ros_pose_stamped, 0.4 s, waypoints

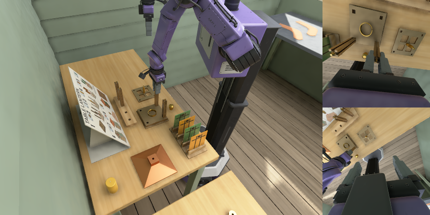R 395 -154 390, 0 0 -100, 0 -100 0, 94. L 366 49 141, 0 0 -100, 35 -94 0, 17. Base. Camera 428 821 806, -8 -69 -72, -100 9 2
right_pose: {position: {x: 0.3948, y: -0.1543, z: 0.3899}, orientation: {x: -1.000, y: 0.000, z: 0.000, w: 0.000}}
right_gripper: {position: 0.0940}
left_pose: {position: {x: 0.3661, y: 0.0489, z: 0.1406}, orientation: {x: 0.984, y: 0.178, z: 0.000, w: 0.000}}
left_gripper: {position: 0.0174}
base: {forward: 0.0000, left: 0.0000, turn_left: 0.000}

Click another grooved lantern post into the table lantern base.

right_pose: {position: {x: 0.3954, y: -0.1541, z: 0.3894}, orientation: {x: -1.000, y: 0.000, z: 0.000, w: 0.000}}
left_pose: {position: {x: 0.3661, y: 0.0488, z: 0.1298}, orientation: {x: 0.984, y: 0.178, z: 0.002, w: 0.001}}
left_gripper: {position: 0.0000}
base: {forward: 0.0006, left: 0.0000, turn_left: 0.000}
